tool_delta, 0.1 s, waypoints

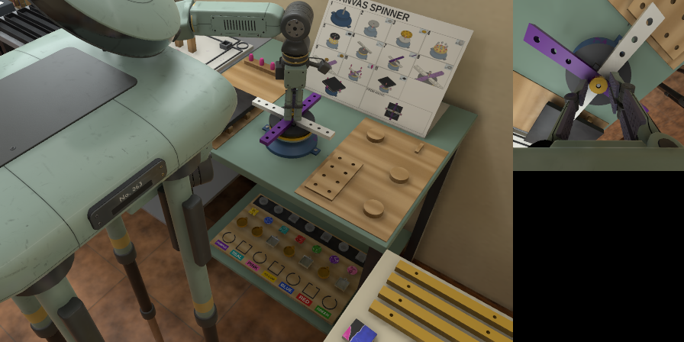R 86 729 954, 0 100 0, -1 0 -100, 36. Base. Camera 836, -1 71 70, 100 1 0

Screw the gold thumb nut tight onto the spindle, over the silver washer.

R500500500500500447500 B500500500
